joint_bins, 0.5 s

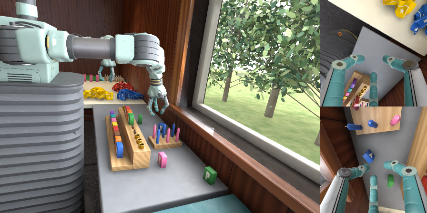R joints 96 18 -107 87 -115 79 84, 576 -41 123, 19 9 -98, -80 58 -10, 33, tips 0 -19 147, 31 18 147, -17 10 146. L joints 104 78 -97 122 -122 116 63, 365 398 203, 0 0 -100, 54 84 0, 49, tips 0 33 146, 28 -17 147, -28 -17 147. Torso joints 332. Base. Camera 230 -884 427, 37 88 -29, 93 -36 11

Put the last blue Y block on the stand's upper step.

111 122 128 102 128 110 104 61 128 128 128 128 128 128 128 128 128 128 128 128 128 128 128 128 90 128 128 128 128 128 128 128 128 128 128 128 128 128
